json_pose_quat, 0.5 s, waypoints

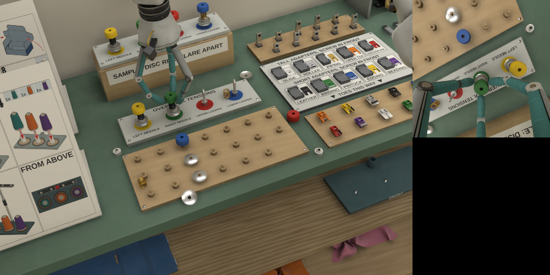R 319 -721 56, 0 0 -100, 65 -76 0, 32, tips 0 -22 199, 19 11 199, -19 11 200. Base. Camera 368 112 732, -10 -71 -70, -97 22 -9
{"arm": {"position": [0.319, -0.721, 0.056], "rotation": [0.001, -0.939, -0.344, 0.002], "gripper": 0.032, "thumb": [0.000, -0.022, 0.199], "index": [0.019, 0.011, 0.199], "middle": [-0.019, 0.011, 0.200]}, "base": [0.000, 0.000, 0.000]}

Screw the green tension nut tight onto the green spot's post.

{"arm": {"position": [0.320, -0.721, 0.057], "rotation": [0.001, -0.985, -0.172, 0.000], "gripper": 0.021, "thumb": [0.000, -0.019, 0.200], "index": [0.014, 0.009, 0.199], "middle": [-0.013, 0.007, 0.200]}}
